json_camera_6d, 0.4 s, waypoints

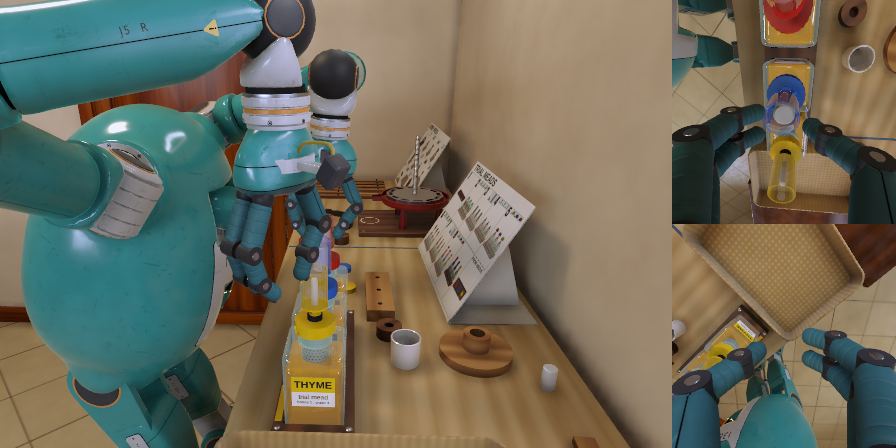R -52 50 473, 0 94 33, -66 25 -71, 32, tips 0 -25 145, 12 24 146, -12 24 146. L -22 8 756, -8 94 33, 99 10 -5, 33, tips 0 26 145, 12 -25 146, -12 -25 146. Base. Camera 544, 0 -94 -34
{"right": {"position": [-0.052, 0.050, 0.473], "rotation": [0.750, 0.216, -0.626, -0.662, 0.249, -0.707], "gripper": 0.032, "thumb": [0.000, -0.025, 0.145], "index": [0.012, 0.024, 0.146], "middle": [-0.012, 0.024, 0.146]}, "left": {"position": [-0.022, 0.008, 0.756], "rotation": [0.078, -0.322, 0.943, 0.994, 0.100, -0.048], "gripper": 0.033, "thumb": [0.000, 0.026, 0.145], "index": [0.012, -0.025, 0.146], "middle": [-0.012, -0.025, 0.146]}, "base": [0.000, 0.000, 0.000]}

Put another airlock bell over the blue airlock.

{"right": {"position": [-0.053, 0.051, 0.472], "rotation": [0.752, 0.210, -0.625, -0.659, 0.247, -0.710], "gripper": 0.031, "thumb": [0.000, -0.024, 0.145], "index": [0.012, 0.024, 0.146], "middle": [-0.012, 0.024, 0.147]}, "left": {"position": [-0.036, 0.006, 0.755], "rotation": [0.078, -0.322, 0.943, 0.994, 0.100, -0.048], "gripper": 0.069, "thumb": [0.000, 0.048, 0.145], "index": [0.012, -0.047, 0.146], "middle": [-0.012, -0.047, 0.146]}, "base": [0.000, 0.000, 0.000]}
